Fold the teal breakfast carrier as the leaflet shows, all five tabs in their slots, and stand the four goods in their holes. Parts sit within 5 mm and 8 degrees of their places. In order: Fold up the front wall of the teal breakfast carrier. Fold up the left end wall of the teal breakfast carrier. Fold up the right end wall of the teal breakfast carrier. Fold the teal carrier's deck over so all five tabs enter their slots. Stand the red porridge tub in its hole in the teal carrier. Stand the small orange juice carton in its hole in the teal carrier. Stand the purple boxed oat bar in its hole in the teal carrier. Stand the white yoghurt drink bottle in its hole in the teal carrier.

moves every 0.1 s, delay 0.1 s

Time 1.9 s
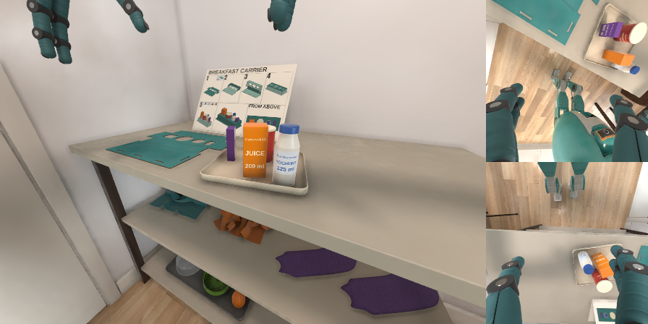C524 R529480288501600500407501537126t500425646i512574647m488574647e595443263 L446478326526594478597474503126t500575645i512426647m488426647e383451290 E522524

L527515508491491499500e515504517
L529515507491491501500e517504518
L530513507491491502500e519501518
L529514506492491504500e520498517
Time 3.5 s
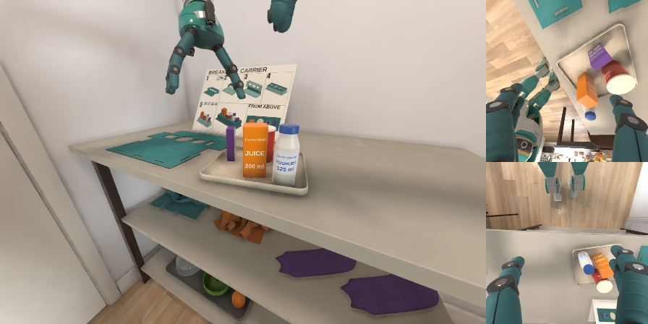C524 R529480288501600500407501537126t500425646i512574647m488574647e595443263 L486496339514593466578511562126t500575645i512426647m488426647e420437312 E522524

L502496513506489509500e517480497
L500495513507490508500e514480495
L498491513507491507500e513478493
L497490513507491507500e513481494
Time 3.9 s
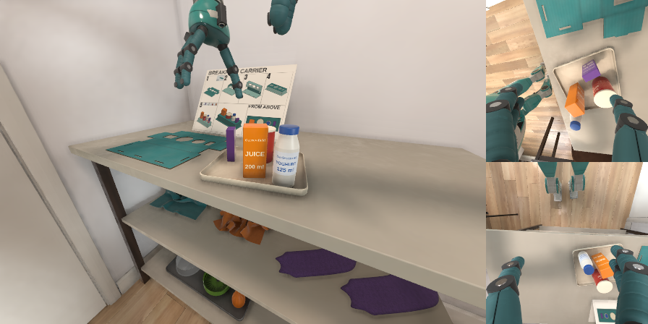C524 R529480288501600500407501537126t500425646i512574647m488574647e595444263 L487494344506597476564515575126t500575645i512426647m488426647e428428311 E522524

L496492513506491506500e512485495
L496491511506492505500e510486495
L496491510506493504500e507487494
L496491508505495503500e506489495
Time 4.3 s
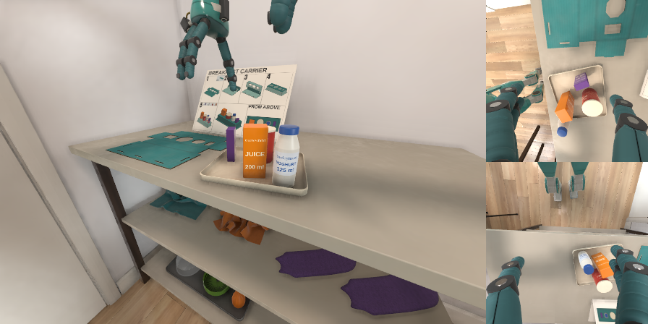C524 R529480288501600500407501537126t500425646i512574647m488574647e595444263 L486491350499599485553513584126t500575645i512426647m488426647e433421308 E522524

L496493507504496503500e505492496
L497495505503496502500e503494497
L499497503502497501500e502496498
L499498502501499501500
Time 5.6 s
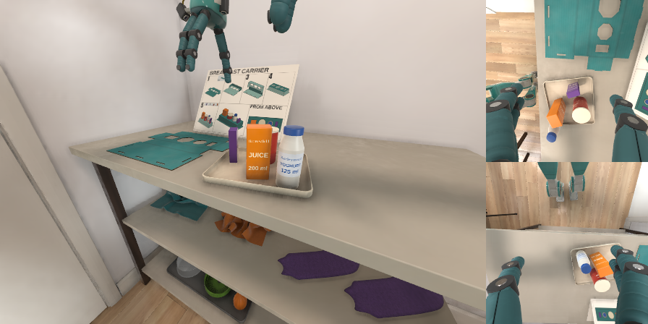C524 R529480288501600500407501537126t500425646i512574647m488574647e596443263 L484487353496600491545510589126t500575645i512426647m488426647e436416306 E522524

B508523499
B509526499
B510528500
B511531500
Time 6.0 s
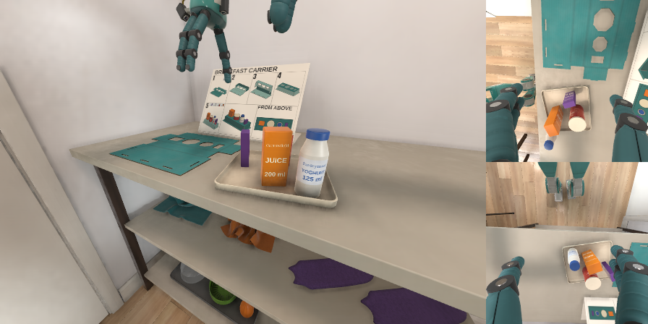C524 R529480288501600500407501537126t500425646i512574647m488574647e595443263 L484487353496600491545510589126t500575645i512426647m488426647e435416306 E522524

B512533499
B512535499
B512537500
B513538500
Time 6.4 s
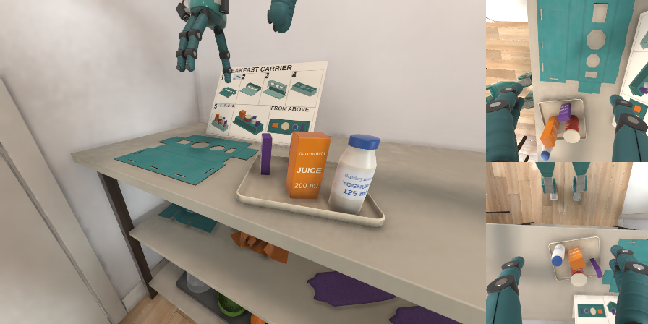C524 R529480288501600500407501537126t500425646i512574647m488574647e597443262 L484487353496600491545510589126t500575645i512426647m488426647e437416305 E522524

B513538499
B513537499
B513536499
B513535500
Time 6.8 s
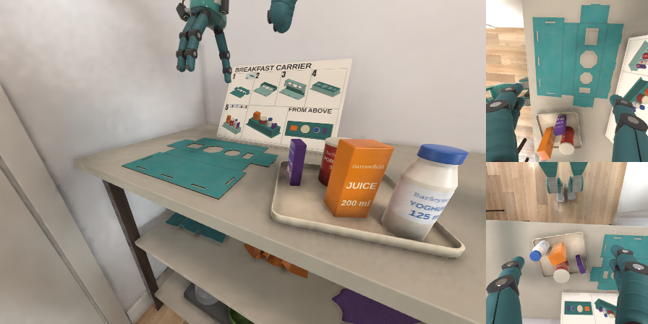C524 R529480288501600500407501537126t500425646i512574647m488574647e597443262 L484487354496600491545510589126t500575645i512426647m488426647e437416305 E522524

B512534500
B511531499
B510528499
B509525500
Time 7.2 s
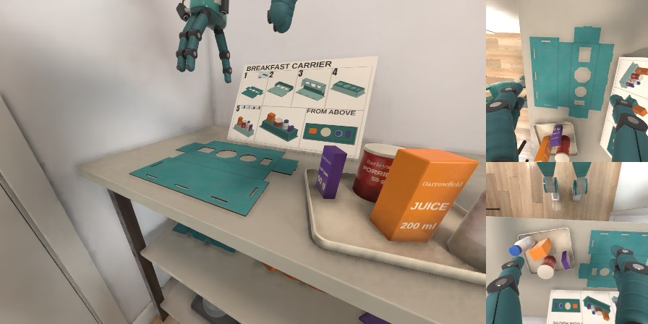C524 R529480288501600500407501537126t500425646i512574647m488574647e597443262 L484487354496600491545510589126t500575645i512426647m488426647e436416305 E522524

B507522500
B506519500
B505515500
B504510500
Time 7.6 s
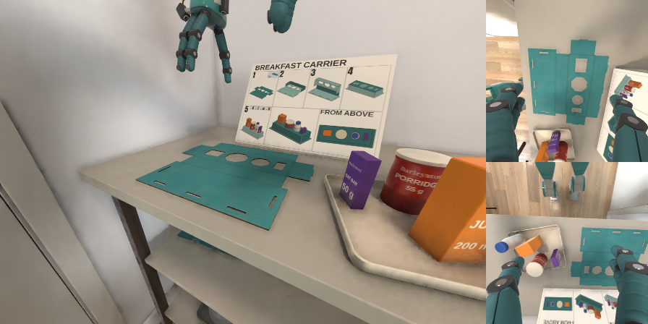C524 R529480288501600500407501537126t500425646i512574647m488574647e596443262 L484487354496600491545510589126t500575645i512426647m488426647e436416306 E522524

B502505499
hold
hold
hold
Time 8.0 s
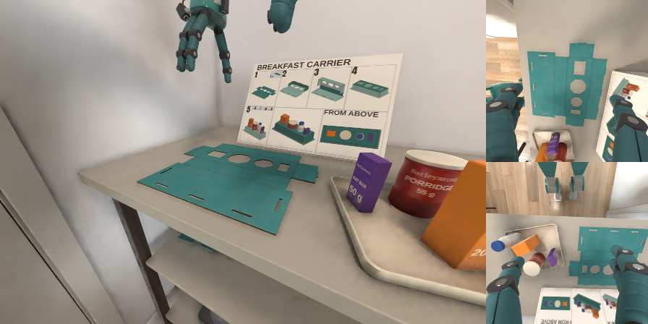C524 R529480288501600500407501537126t500425646i512574647m488574647e595443263 L484487354496600491545510589126t500575645i512426647m488426647e435416306 E522524

hold
hold
E512501
E532504
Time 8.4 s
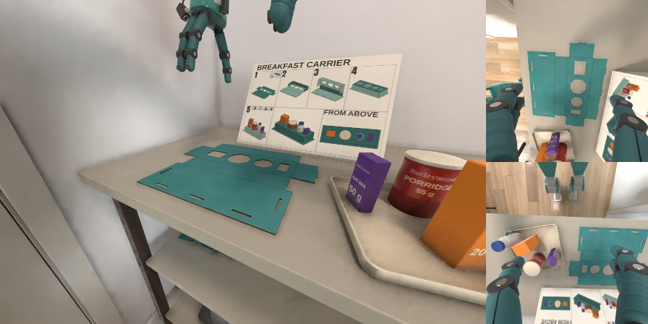C524 R529480288501600500407501538126t500425646i512574647m488574647e595443263 L484487354496600491545510589126t500575645i512426647m488426647e435416306 E522524

E550506
E549506
hold
hold
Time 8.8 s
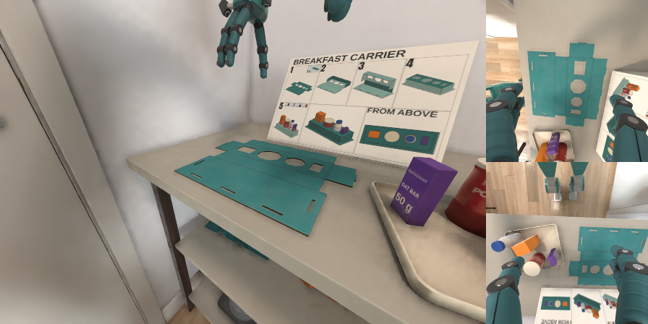C525 R540480282501600500416501554126t500425646i512574647m488574647e601443245 L508486355494600492561510579126t500575645i512426647m488426647e451416318 E532525

hold
hold
hold
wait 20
R496513521502501499500e492494505 L516514506t500493500i500507500m500507500e515515507
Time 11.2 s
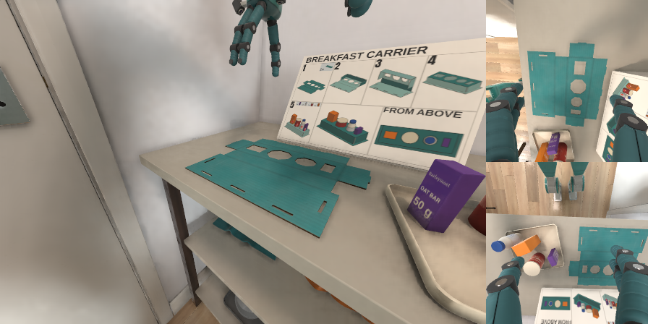C525 R542479281501600500418501557126t500425646i512574647m488574647e601443242 L512486355494600493563510577126t500575645i512426647m488426647e454416319 E534525

R492526542505502497500e483498514 L532528512t500488500i500512500m500512500e533528511
R491531550506502497500e478508521 L538537515t500489500i500511500m500511500e542530509
R491531550506502497500e476512522 L537536514t500491500i500511500m500511500
R491530549506502497500 L531538510t500493500i500511500m500511500
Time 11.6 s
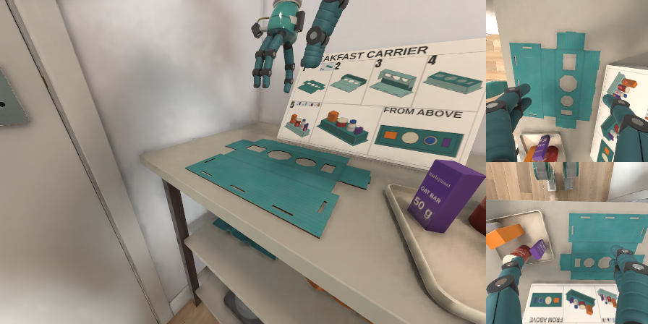C525 R538490298504600505419500559126t500425646i512574647m488574647e595443247 L525498359493599492563510577108t500563646i512438647m488438647e466425322 E534525

R490530549507502497500 L523544508t500494500i500511500m500511500
R490530550507502497500 L514548506t500494500i500511500m500511500
R490532550507502497500 L506550503t500494500i500511497m500511497
R491532550507502497500 L501539501t500493500i500511493m500511493
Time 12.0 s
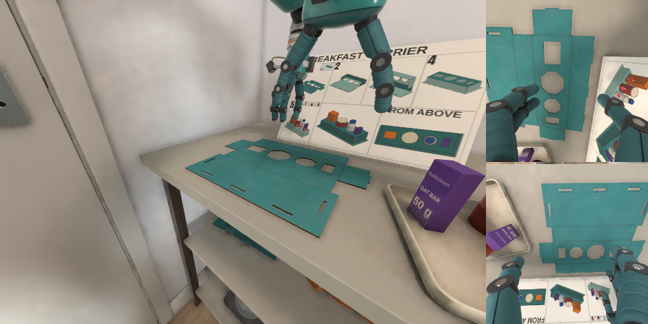C525 R535501316509599512421499561126t500425646i512574647m488574647e583449257 L533515363493599492563511577089t500556646i512450647m488450647e479440324 E534525

R491533547507502497500 L500525500t500492500i500512487m500512487
R493541537506501497500 L500512499t500491497i500511487m500511487
R495547525504501498500 Lt500491493i500504493m500504493
R497541513 Lt500491490i500503496m500503496
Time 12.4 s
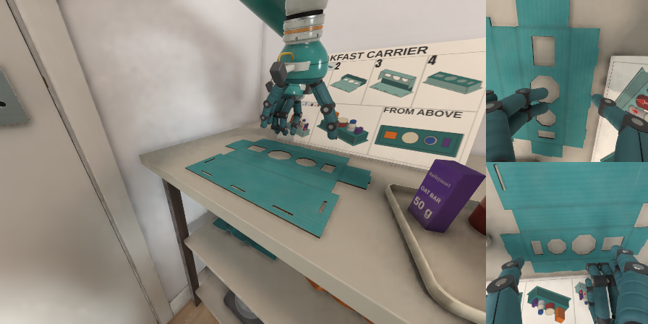C525 R531519337514597520422498563126t500425646i512574647m488574647e568458264 L534527363494600492563510577060t500545644i512468633m488468633e481446325 E534525

R499528505 Lt500490487i500501498m500501498
R500515501 Lt500491494i500501499m500501499
Lt500492500i500507497m500507497
Lt500502501i500500499m500500499
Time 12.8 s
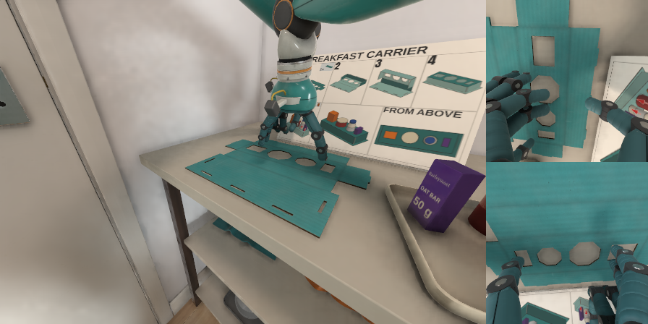C525 R531530339514597521423498564126t500425646i512574647m488574647e564466265 L534527363494600492563510577047t500534633i512469631m488469631e480446325 E534525

Lt500500497i500499500m500499500
R500501500 Lt500502497
R500509498 Lt500500497
R499517498 Lt500500498
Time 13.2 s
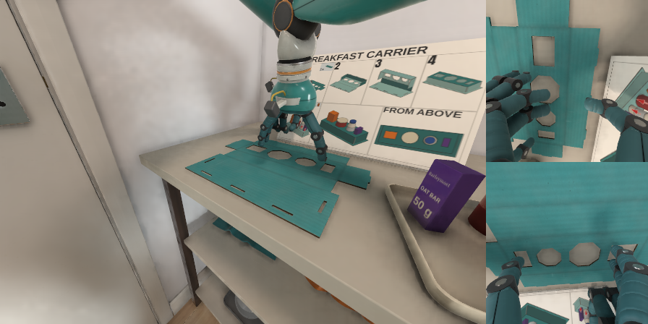C525 R531530339514597521423497564126t500425646i512574647m488574647e564466265 L534527363494600492563510577046t500532631i512470630m488470630e480446325 E534525

R499516499
R500511499
R500507499
R500507500
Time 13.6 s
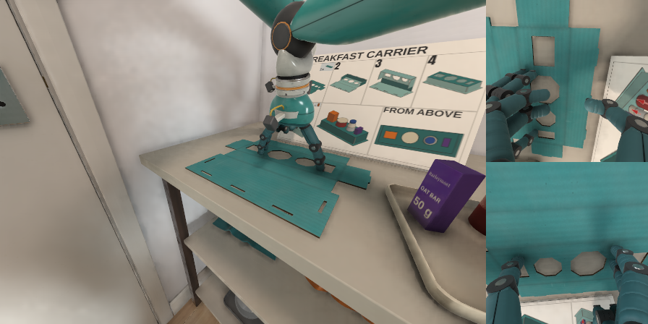C525 R531536339514597521423497564126t500425645i512574647m488574647e564470264 L534527363494600492563510577045t500532629i512470630m488470630e480446325 E534525

R500509500
R499510499 L501501500
R491509497t500502501 L502505500
R481509496 L503510499
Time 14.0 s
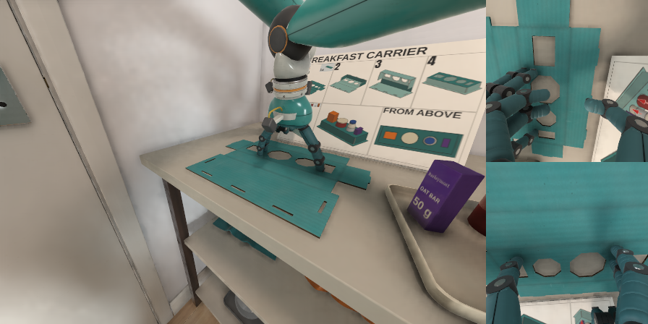C525 R530536339516597521423499563126t500423645i512574647m488574647e562470265 L534528363494600492563510577045t500532629i512470630m488470630e480446325 E534525

R474509495t500504502 L502512499
R474509495 L502511500
R481511496t500508504 L502511500
R490513497500499501500t500510504 L503511499
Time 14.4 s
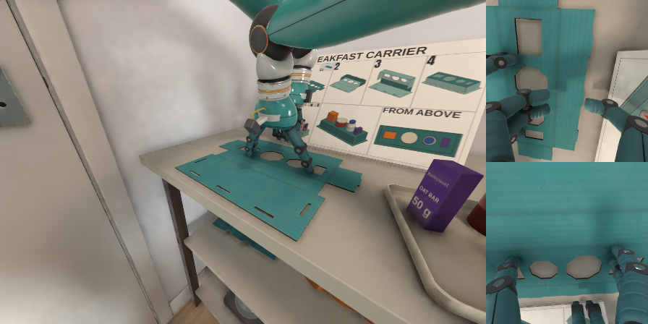C525 R522537338515596522423498564126t500419643i512575646m488574647e558471265 L535533362494599492563510577045t500532629i512470630m488470630e482449325 E534525

R495514498t500512505i500499501 L502507500
Rt500513505i500499501
Rt500514505i500498501
Rt500515506
Rt500517506
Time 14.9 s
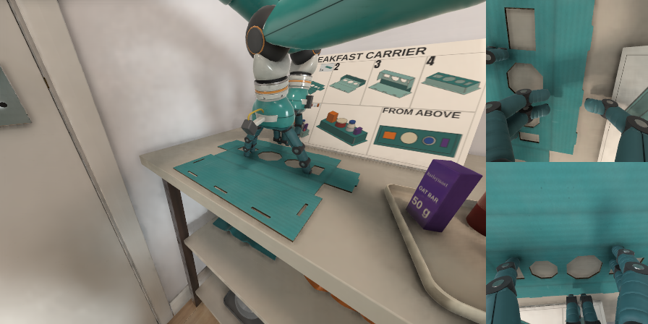C525 R522537338516596522423498564126t500419643i512575646m488574647e557471266 L535535362494600492563510577045t500532629i512470630m488470630e483451325 E534525

Rt500518506i500497501 L500500501
Rt500519507 L502504501500501500500
Rt500520507i500496502 L505511500500503500500
Rt500521507i500495502 L505514500
L503511501
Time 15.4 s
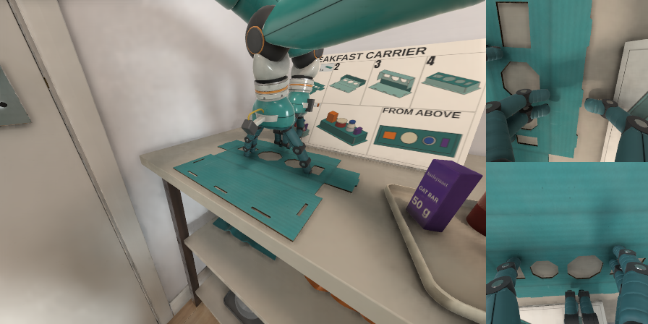C525 R522537337516596521423499564126t500420643i512576646m488574647e557471266 L537538361493599493565510576045t500532629i512470630m488470630e484453325 E534525

Rt500522508i500494503 L501506501500501499500
Rt500523508i500493503 L500504501
Rt500524508 L497504499
Rt500525508i500492503 L493504494e494490502
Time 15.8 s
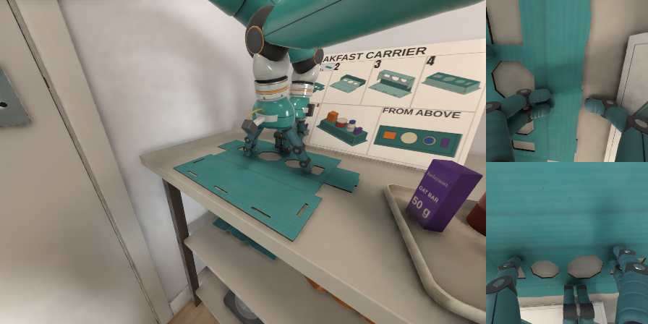C525 R522537337516596521423499564126t500421644i512577646m488574647e557471266 L537540361494600493565509575045t500532629i512470630m488470630e485455325 E534525

L489503490t500500501
Rt500526508i500491504 L488503489
Rt500527508i500490504 L489502490t500496500
Rt500527508i500489504 L492499492498500502500t500491499
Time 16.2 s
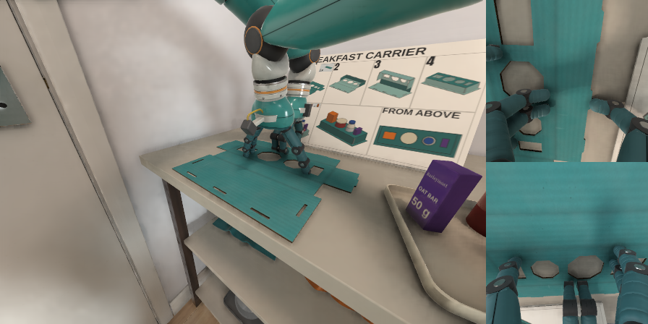C525 R521537337516596521423499564126t500422644i512577645m488574647e556471266 L534540358495600494565507575054t500540630i512470630m488470630e481450326 E534525

Rt500528508 L494495493t500487498
Ri500488504 L495492494t500485497
Rt500529508i500487505 L496490494t500482496
Ri500486505 L495490494t500480495
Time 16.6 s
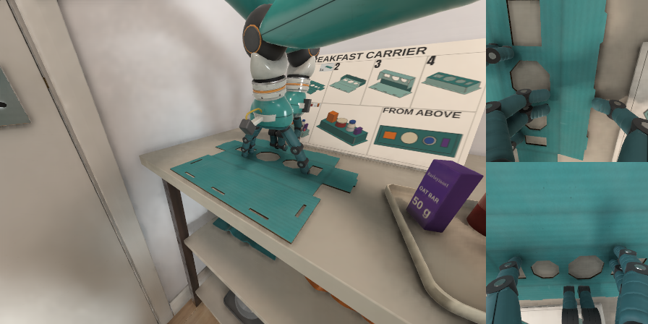C525 R521537337516597520423500563126t500422644i512577645m488574647e556471266 L533536357494600494565508576056t500543633i512470630m488470630e479447326 E534525

Rt500530508 L494490493t500479494
R498514502t500531508i500485505 L494491492t500478492
Ri500484505 L499494498t500481492
Rt500530507 L513496516t500502500
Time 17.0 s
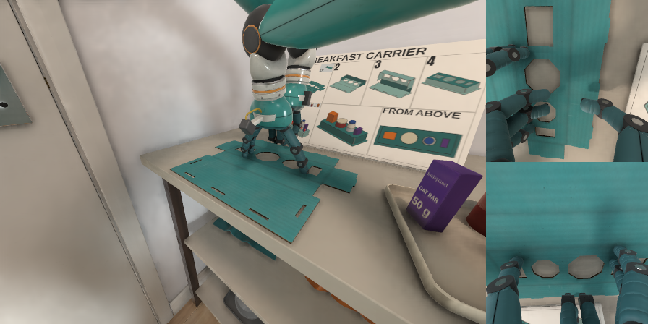C525 R521537337517597520422500563126t500424645i512577645m488574647e556471266 L531532355494600493565509575037t500524627i512470630m488470630e477443326 E534525

Ri500483506 L518507521t500509503
L514520516t500509503
Ri500483506 L507522509
Rt500529506i500482506 L503512504
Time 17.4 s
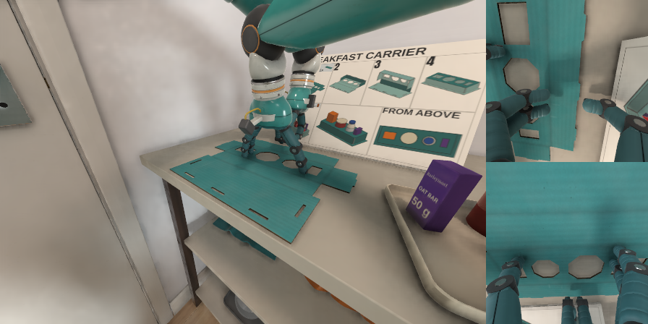C525 R521537337517597520422500563126t500425646i512577645m488574647e555470266 L537536361493599492565510575044t500530629i512470630m488470630e484451325 E534525

Ri500481506
L500501502
Ri500480506
Rt500528506 L498503501
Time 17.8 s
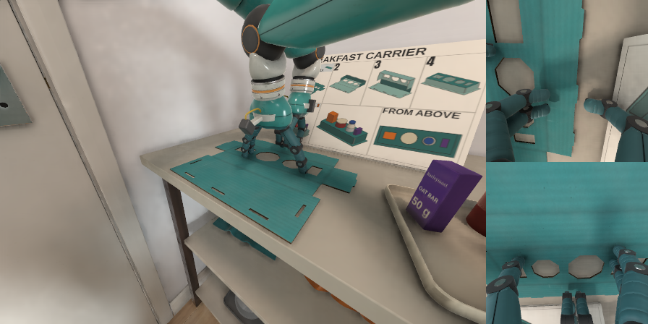C525 R521537337517597520422500563126t500426646i512577646m488574647e555471266 L537538361494600493565510575045t500531629i512470630m488470630e485454324 E534525

Ri500479506 L495505500500499500500
Ri500479506 L494506500
Rt500527506i500478506 L496507501500499500500
L499507501
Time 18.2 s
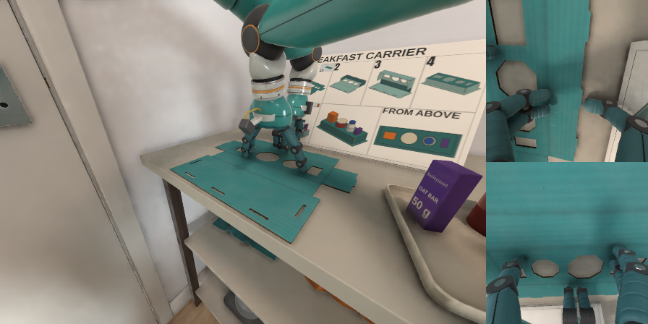C525 R520536337517596520422500563126t500426646i512576646m488574647e555470266 L535539361494600493564509576045t500531629i512470630m488470630e483453325 E534525

L500506502
Rt500526507 L498504499
Ri500478507 L494503494
L490503490
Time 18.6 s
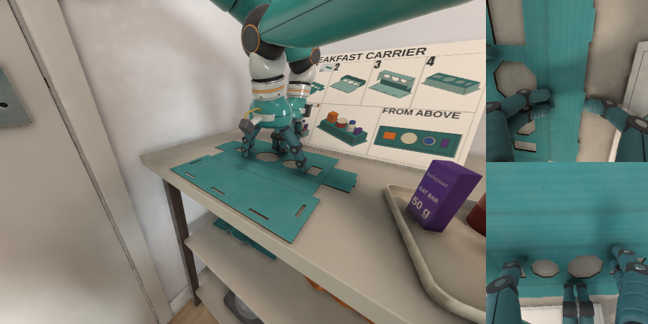C525 R520536337516597520422500563126t500426646i512575646m488574647e555470266 L535540360494600493564509576045t500532629i512470630m488470630e483453325 E534525

Rt500525506i500478506 L488504488t500499500
L488502489t500495500
L491499491t500490499
L493496493t500485497
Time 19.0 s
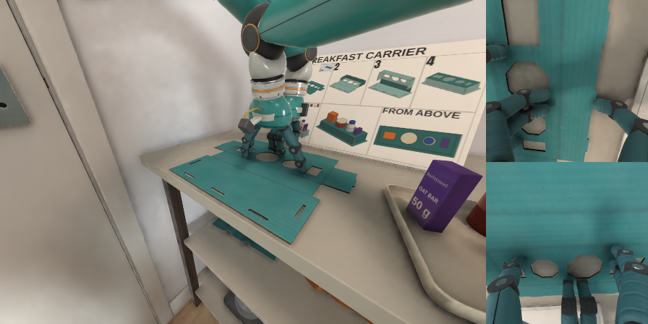C525 R520536337516597520422500563126t500425646i512574647m488574647e555470266 L532539357495600494564507576058t500545632i512470630m488470630e478448327 E534525

Rt500525507 L494493494t500481495
L493492494t500478494
Rt500524507 L493492494t500476493
L493493493t500476492
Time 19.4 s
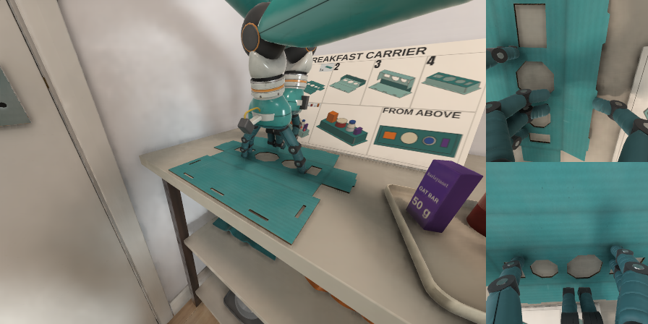C525 R520536336515597520422499562126t500425646i512574647m488574647e556470266 L531535356495600494564507576057t500543632i512470630m488470630e476444327 E534525

Rt500523506 L493493492t500476491
L498496498t500476491
L508501510t500479493
Rt500522506 L515510517t500487497
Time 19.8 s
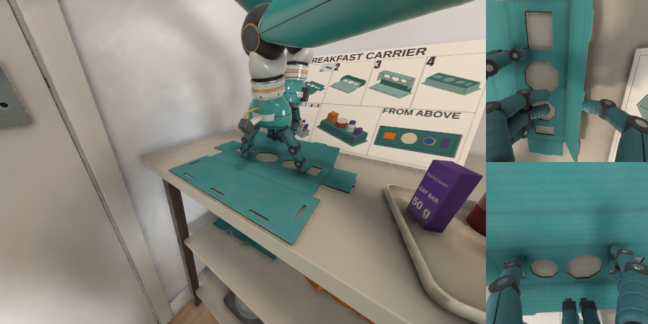C525 R520536337516597521422499562126t500425646i512573647m488574647e556471266 L531531356495600494564508576039t500526627i512470630m488470630e475442327 E534525

L513520516t500494499
Ri500480506 L508521510t500500501
Lt500504502
Rt500521505 L501506501t500506503
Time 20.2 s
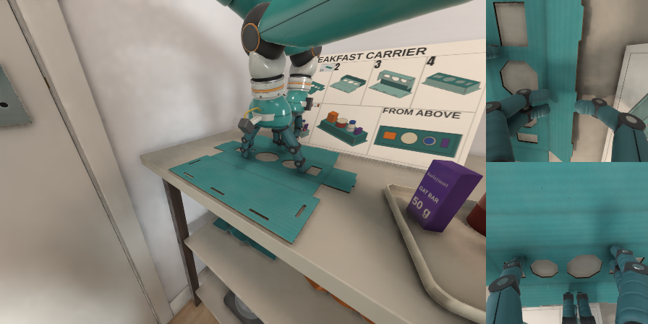C525 R520536337515597521422499562126t500425646i512573647m488574647e556470266 L535537361494600493564510576033t500519626i512470630m488470630e482452325 E534525

Ri500481505 Lt500507503
Rt500520505 Lt500508503
Lt500507502
Lt500505500
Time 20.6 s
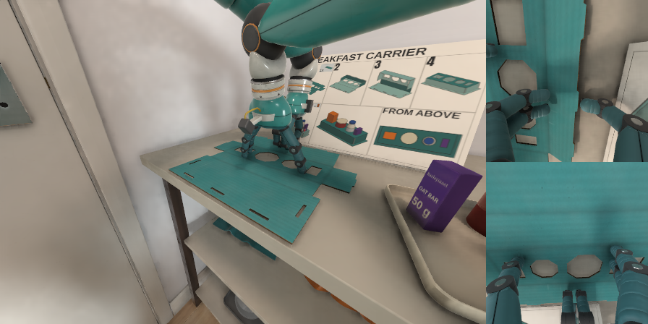C525 R520536337515597521422499562126t500425645i512573647m488574647e556471266 L535538361494600493564510576041t500528629i512470630m488470630e483452325 E534525

L501502503t500503500
L501503504
Rt500520506i500482505
hold
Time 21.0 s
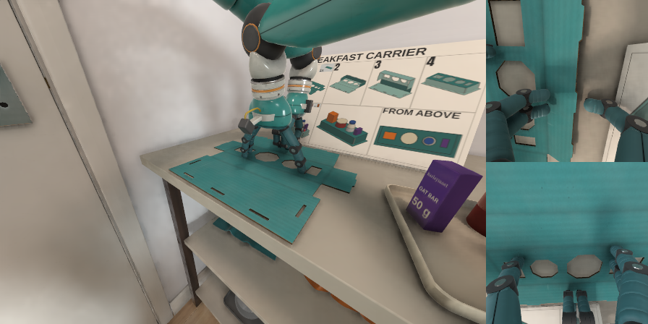C525 R520536337515597521422499562126t500425645i512573647m488574647e556471266 L535538362494600493564509576045t500532630i512470630m488470630e483453325 E534525

hold
L485500513e491495503
Rt500519506 L468499525499499500500
Ri500483505 L460505531
L460512530
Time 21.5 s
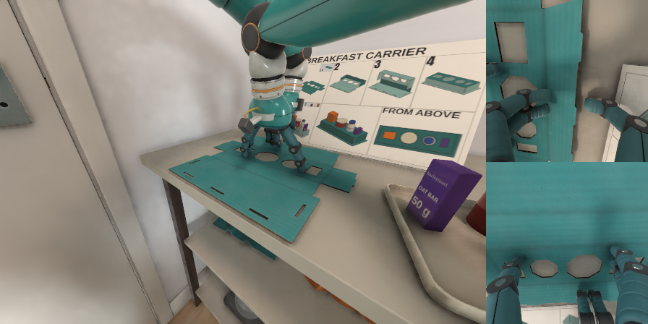C525 R520536337515597521422499562126t500425646i512573647m488574647e556470266 L529537366494600493564510577045t500532630i512470630m488470630e479452327 E534525

L462510519
L466503507
L476493498
Rt500518505i500484504 L487485494
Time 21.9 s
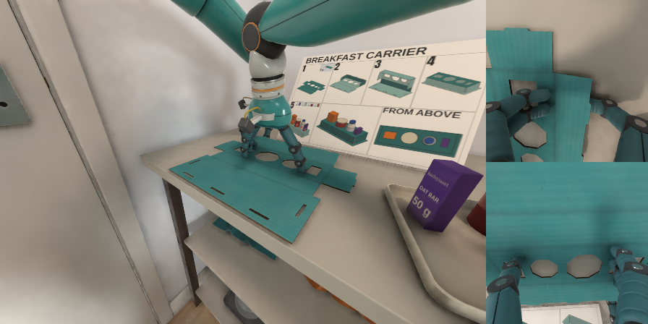C525 R520536337515597521422499562126t500425646i512573647m488574647e556470266 L512540374494600492563510577045t500532630i512470630m488470630e468452330 E534525

L489482489496500503500
L486484485492499507500
L484490482489499510500t500496498
Ri500485505 L483497480487500511500
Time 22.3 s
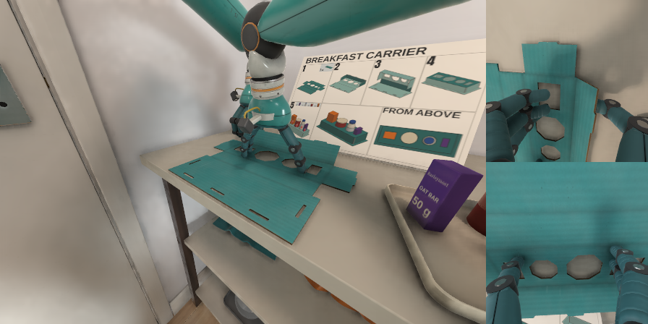C525 R520536337515597521422499562126t500424645i512573647m488574647e556470266 L507533370492599489563514576049t500536631i512470630m488470630e462445330 E534525

L483506481489500509500t500493497
L485514483493500505500t500490497
L488520488t500490497e496503501
Rt500517506 L492523493t500493499
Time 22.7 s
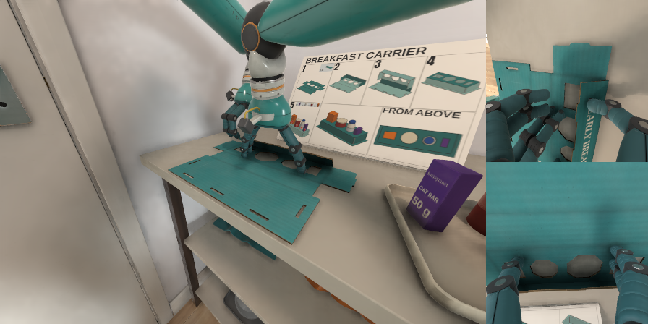C525 R520536337515597521422499562126t500425646i512573647m488574647e556470266 L500533361479594475560533573047t500534629i512470630m488470630e462446331 E534525

Ri500485504 L497517497
Lt500499501
Rt500516505i500486504 L498509498t500501502
Lt500502502
